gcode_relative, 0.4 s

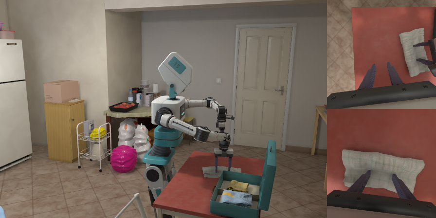R 463 -83 24, 0 0 -100, 98 18 0, 80. L 442 139 171, 8 0 -100, 5 -100 0, 40. Base. Camera 553 -2091 895, -25 95 -21, 97 26 0

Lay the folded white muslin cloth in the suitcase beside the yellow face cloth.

T1 G91 G1 X0.0 Y0.2 Z-6.1
